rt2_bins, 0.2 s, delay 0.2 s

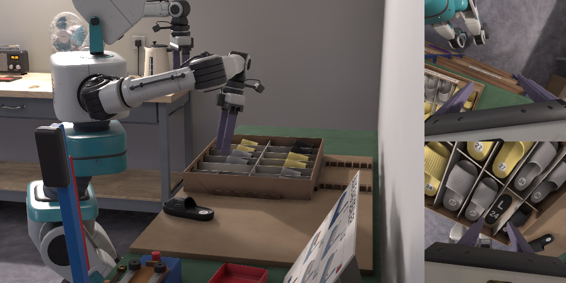R 412 -165 119, -22 -7 -97, -6 -99 8, 67. L 393 272 250, 0 0 -100, 0 100 0, 128. Base. Camera -129 -1939 626, 27 93 -26, 96 -28 -1

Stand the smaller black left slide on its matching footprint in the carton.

0 105 101 128 129 128 58 122 128 128 128 128 128 128 0 128 128 128
